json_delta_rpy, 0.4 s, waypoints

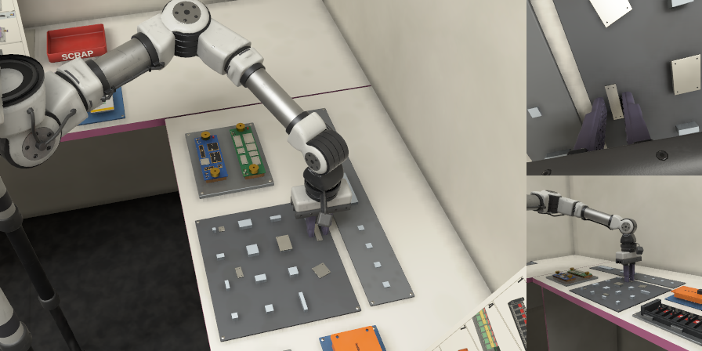R 743 -138 12, 0 0 -100, -99 10 0, 20. Base. Camera 389 -861 1018, 21 65 -73, 95 -31 0

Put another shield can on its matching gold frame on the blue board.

{"arm": {"position": {"x": 0.1, "y": 0.2, "z": 0.0}, "grip": 0.02}}
